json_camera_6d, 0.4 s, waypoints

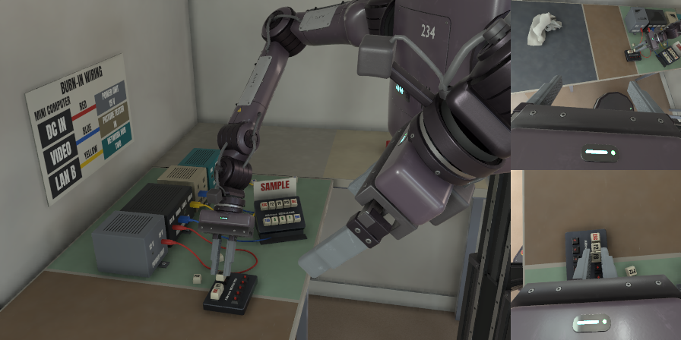R -72 210 1093, -11 98 -18, -97 -7 24, 16. L 79 47 479, -51 51 69, 48 -50 72, 110. Base. Camera 687, -3 -92 -40
{"right": {"position": [-0.072, 0.210, 1.093], "rotation": [-0.220, -0.198, -0.955, -0.969, -0.070, 0.238], "gripper": 0.016}, "left": {"position": [0.079, 0.047, 0.479], "rotation": [-0.717, -0.697, -0.006, 0.480, -0.500, 0.721], "gripper": 0.110}, "base": [0.000, 0.000, 0.000]}

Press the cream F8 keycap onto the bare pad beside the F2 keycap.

{"right": {"position": [-0.072, 0.226, 1.100], "rotation": [-0.221, -0.198, -0.955, -0.968, -0.071, 0.239], "gripper": 0.000}, "left": {"position": [0.079, 0.047, 0.479], "rotation": [-0.717, -0.697, -0.005, 0.480, -0.500, 0.721], "gripper": 0.110}, "base": [0.000, 0.000, 0.000]}
